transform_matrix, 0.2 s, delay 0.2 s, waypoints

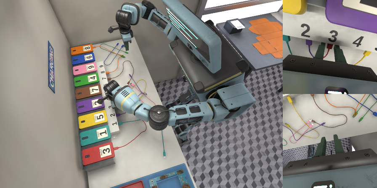R 417 -333 1096, 1 1 -100, -1 -100 -1, 23. L 578 -38 891, 2 1 -100, -2 -100 -1, 27. Base. Camera 566 494 1857, -15 -51 -85, -96 29 0
right matrix: 1.000 -0.009 0.008 0.417 -0.009 -1.000 0.010 -0.333 0.008 -0.010 -1.000 1.096; gripper: 0.023
left matrix: 0.999 -0.024 0.022 0.578 -0.024 -1.000 0.012 -0.038 0.021 -0.013 -1.000 0.891; gripper: 0.027
base: 0.000 0.000 0.000

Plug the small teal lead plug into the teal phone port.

right matrix: 1.000 -0.013 0.009 0.418 -0.013 -1.000 0.006 -0.334 0.009 -0.006 -1.000 1.096
left matrix: 0.999 -0.026 0.025 0.575 -0.027 -1.000 0.013 -0.037 0.025 -0.014 -1.000 0.937
